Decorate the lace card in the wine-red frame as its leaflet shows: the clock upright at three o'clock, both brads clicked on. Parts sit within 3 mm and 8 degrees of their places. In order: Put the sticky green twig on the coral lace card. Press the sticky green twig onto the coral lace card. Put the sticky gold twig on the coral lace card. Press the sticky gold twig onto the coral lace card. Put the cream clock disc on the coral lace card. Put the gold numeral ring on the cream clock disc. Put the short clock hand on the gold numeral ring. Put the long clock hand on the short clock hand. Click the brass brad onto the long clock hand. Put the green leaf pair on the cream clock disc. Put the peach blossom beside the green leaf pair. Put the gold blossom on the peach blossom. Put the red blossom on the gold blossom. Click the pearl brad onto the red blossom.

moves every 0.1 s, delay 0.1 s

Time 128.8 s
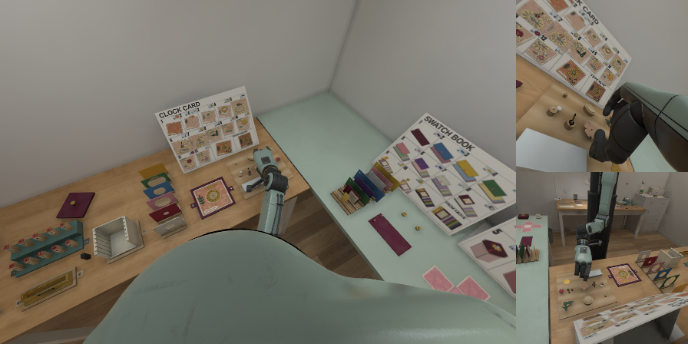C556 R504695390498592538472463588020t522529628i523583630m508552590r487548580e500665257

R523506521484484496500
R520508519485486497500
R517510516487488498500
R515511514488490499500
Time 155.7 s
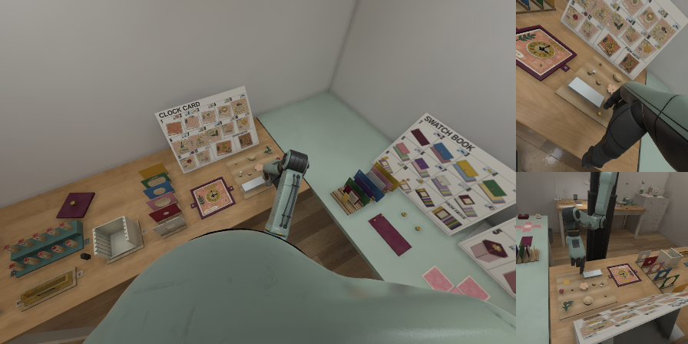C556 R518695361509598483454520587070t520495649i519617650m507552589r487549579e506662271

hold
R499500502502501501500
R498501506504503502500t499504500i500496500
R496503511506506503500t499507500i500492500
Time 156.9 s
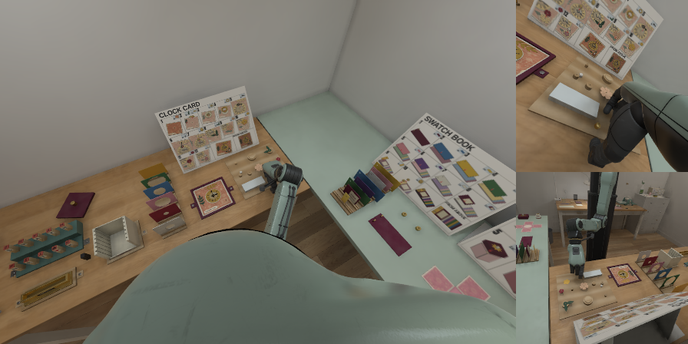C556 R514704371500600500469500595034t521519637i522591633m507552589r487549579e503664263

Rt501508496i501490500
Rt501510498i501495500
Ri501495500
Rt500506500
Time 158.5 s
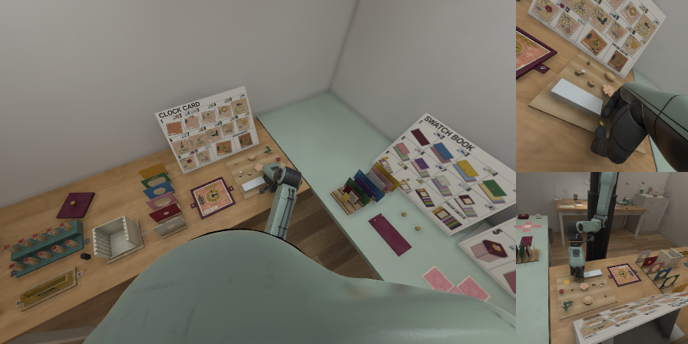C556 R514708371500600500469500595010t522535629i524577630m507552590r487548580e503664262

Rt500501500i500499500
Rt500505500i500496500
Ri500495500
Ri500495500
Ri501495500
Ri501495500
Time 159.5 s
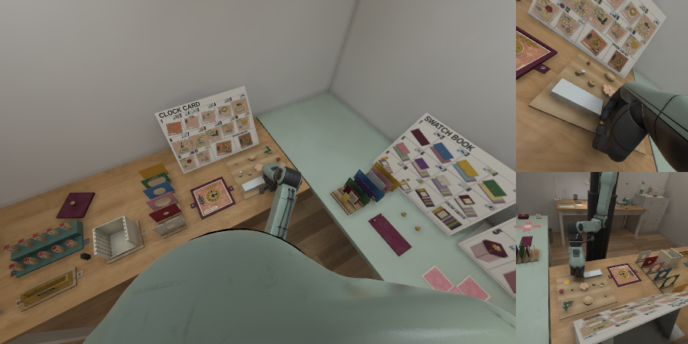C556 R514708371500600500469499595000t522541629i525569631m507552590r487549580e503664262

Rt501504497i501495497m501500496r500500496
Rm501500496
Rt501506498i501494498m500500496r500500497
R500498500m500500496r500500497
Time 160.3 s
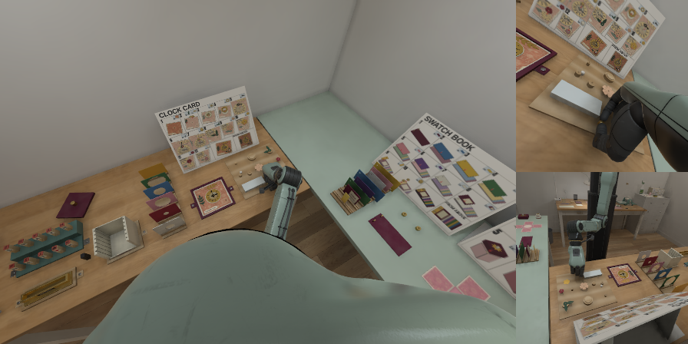C556 R513706371500600500469500595000t523542628i525567631m508552581r487549572e503664262

R500490500m500501497r500501497
R500493500
hold
Rt500506498i501494497m500501499r500501498
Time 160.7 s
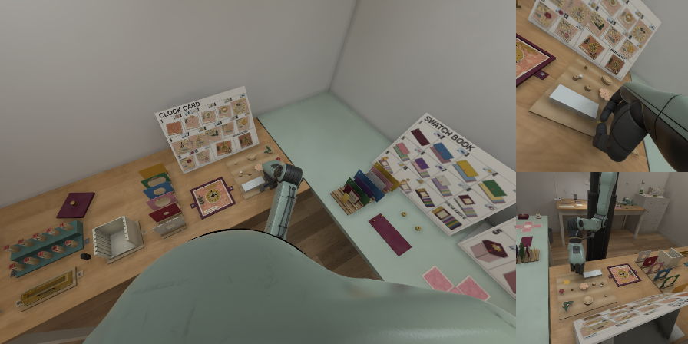C556 R514702371500600501469499595000t523542628i525567631m508553577r487550569e503664263

hold
hold
R497494499501500499500
R491487497504500499500
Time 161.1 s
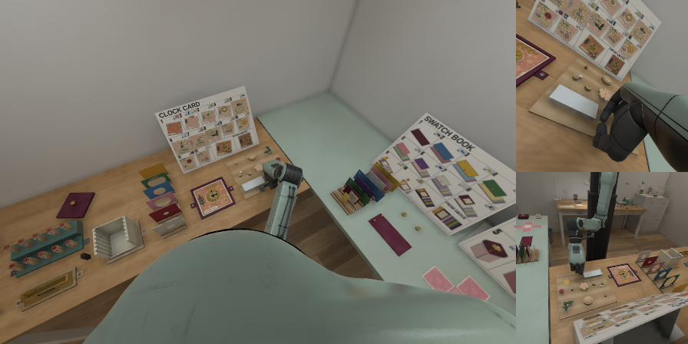C556 R514702371500600500469500595000t522543629i525567631m508554576r487551567e503664263

R476484492512500500500
R461485487518500500500
R450488484519500501500
R444492484517500503500
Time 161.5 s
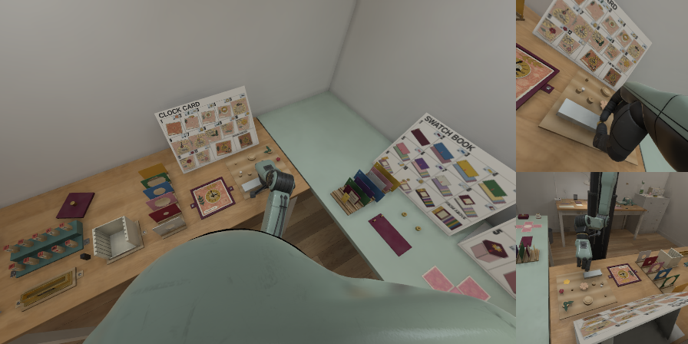C556 R503696368501599517469484594000t522543629i525567631m508554576r487551567e499666251

R442497485510499505500
R442501486503499505500
R443505488495499504500
R445507490488499502500
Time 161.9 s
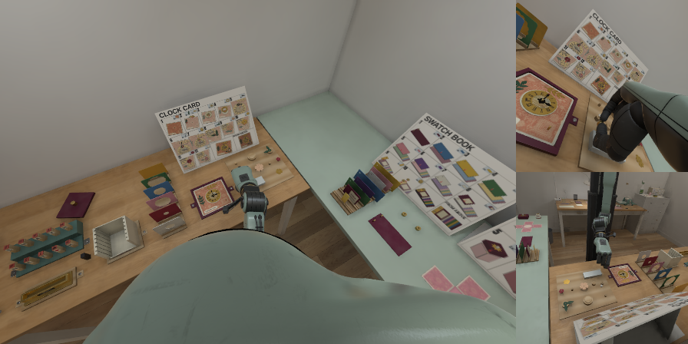C556 R478694362496595532470469590000t522543629i525567631m508554576r487551567e497666234

R448513492482499499500
R450521493479499496500
R465521496484500496500
R483516498492500498500
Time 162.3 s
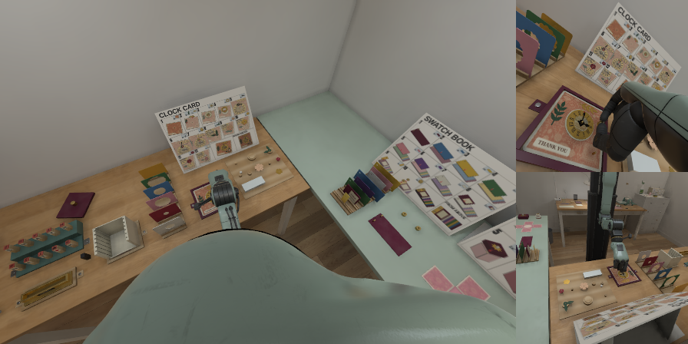C556 R455700357498600508469492595000t522543629i525567631m508554576r487551567e496666246

R495509498497500500500
hold
hold
R500500501
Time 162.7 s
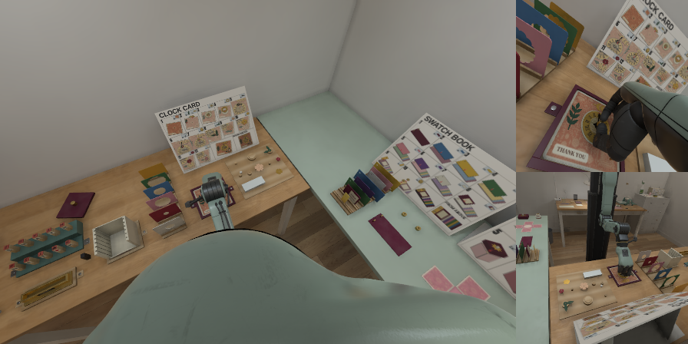C556 R450705356500600500469500595000t522543629i525567631m508554576r487551567e494666251

hold
hold
hold
R500500500
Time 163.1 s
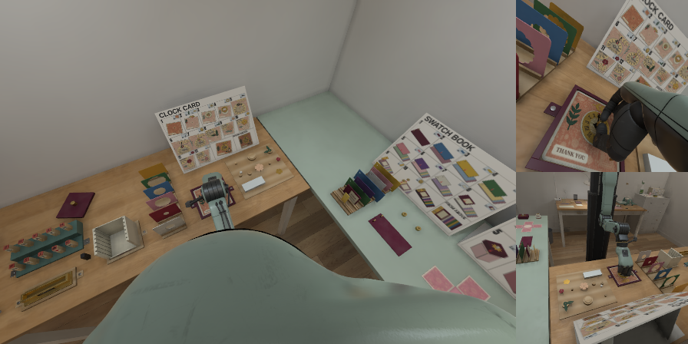C556 R451705356500600500469500595000t522543629i525567631m508554576r487551567e494666250

R499502500
R499503500
hold
hold
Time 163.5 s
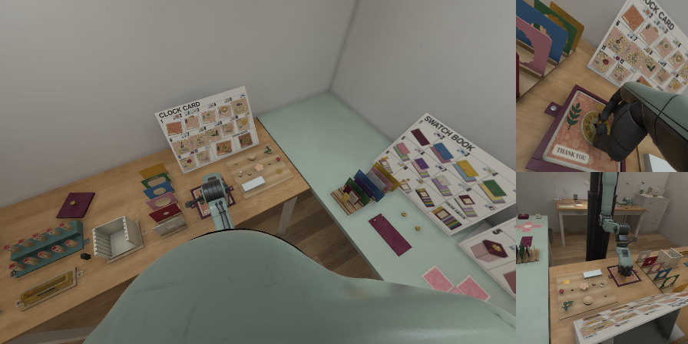C556 R450705356500600500469500595000t522543629i525567631m508554576r487551567e494666250

R500501500
R500502499
hold
R501501500
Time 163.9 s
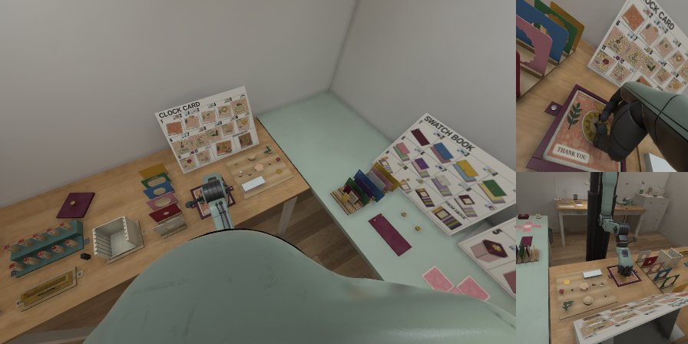C556 R450706356500600500469500595000t522543629i525567631m508554576r487551567e494666250

R501500501
R500500501
hold
hold
hold
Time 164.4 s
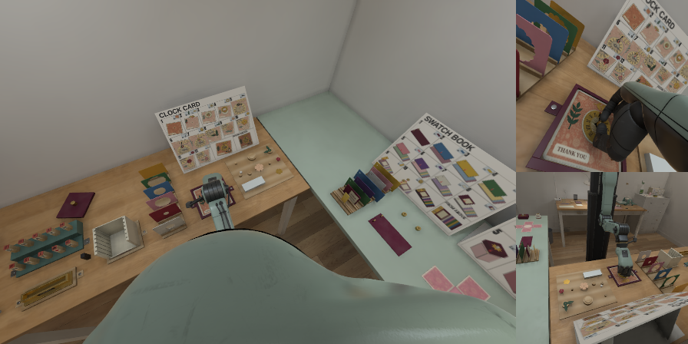C556 R450706356500600500469500595000t522542629i525567631m508554576r487551567e494666250

R500503500
R500505500
R500505500
R500507500
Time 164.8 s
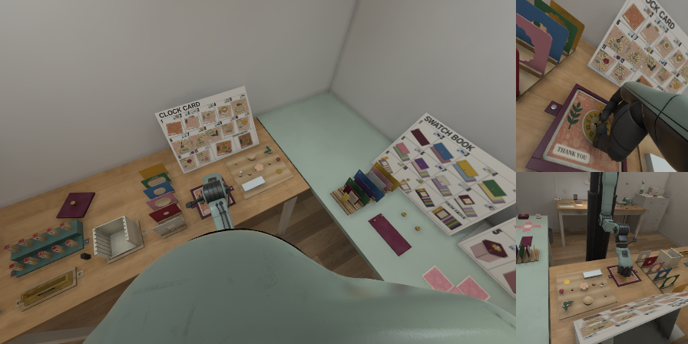C556 R450706357500600501469499595000t522542629i525567631m508554576r487551567e494666250

R500508500
R500508500
hold
hold
R500505500
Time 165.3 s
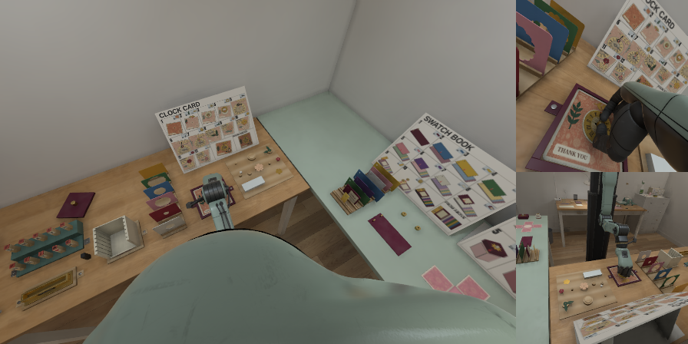C556 R450707357499600501469499595000t522541628i525566630m508554576r487551567e494666251

R500503499
R500501500
R500499500
R500498500
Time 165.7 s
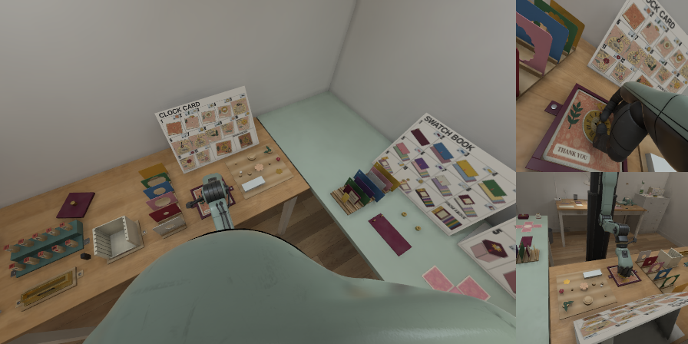C556 R450706356500600501469499595000t522542629i525567630m508554576r487551567e494666250

R500498500t500505498
R500498500t500503498i500497498r500500501
Rt500502499m500499502r500500502
Rt500503499m500499503r500499503
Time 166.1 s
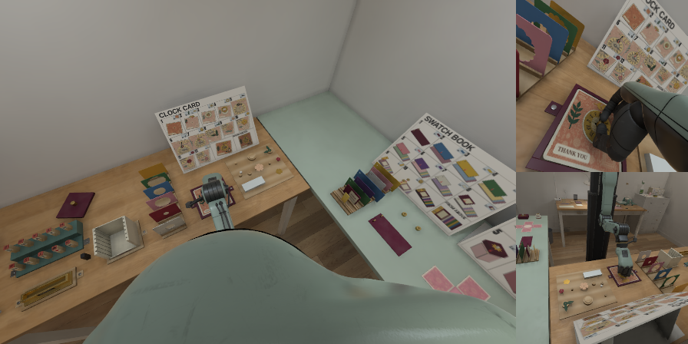C556 R450706356500600500469500595000t522542629i525567631m508554576r487551567e494666250

Rm500499503r500499503
Rm500500503
R500501500
R500503500t500502499i500498499m500500501
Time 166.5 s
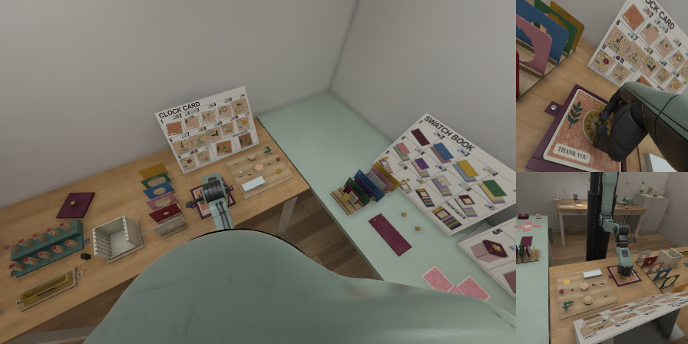C556 R450706356500600500469500595000t522542629i525567631m508553579r487550571e494666250

Rt500501500i500499500m500500499
Rt500499500i500501500
hold
Rt500499500i500502500
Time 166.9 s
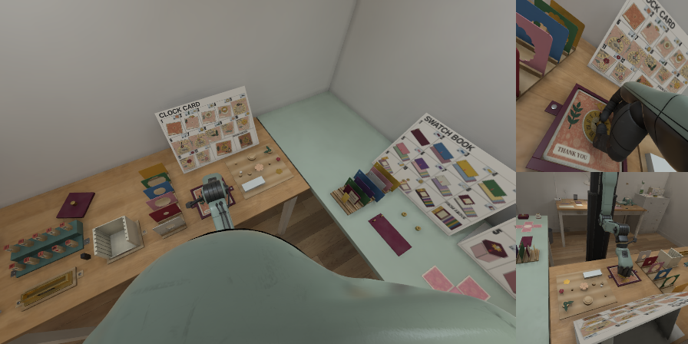C556 R450706356500600500469500595000t522542629i525567631m508553579r487550571e494666250

Rt500498500
Rt500496500i499503500
Rt500494500i499507500m500499503r500499502
Rt500497500i499506500m500499506r500498505
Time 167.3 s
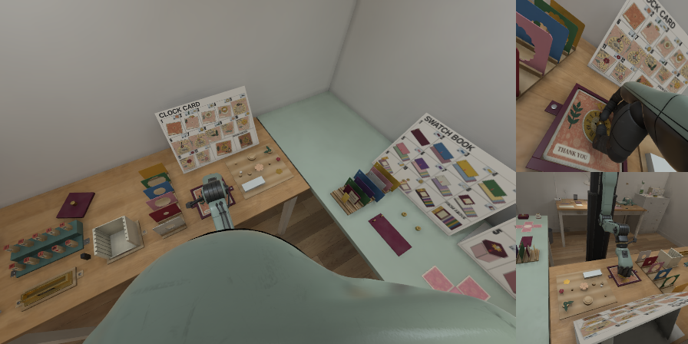C556 R450706356500600500469500595003t522539629i524569631m508553579r487550571e494666250

Rt500500499m500500507r500499506
Rt500501500m500500506r500499506
R500497500t500501500m500500504
R500495500
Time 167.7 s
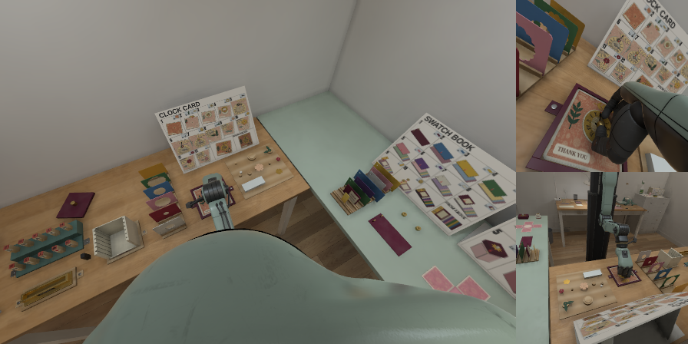C556 R450706356500600500469500595008t522537628i524575631m508552587r487549577e494666250

R500491500r500500501
R501489500m500501501
R504488498
R506489497
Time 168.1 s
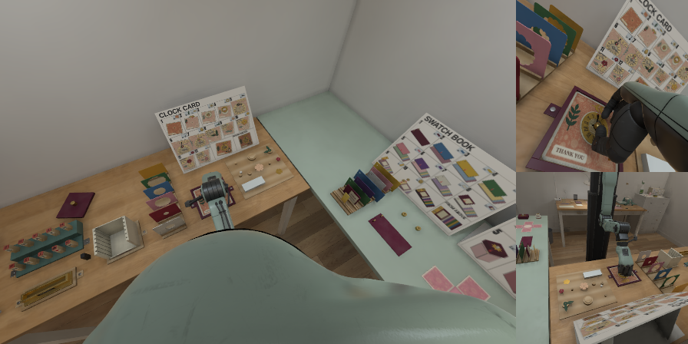C556 R451703356500600501469499595007t522537629i524575631m508552589r487548579e494666251

R504494498
R502499499
hold
R500500500
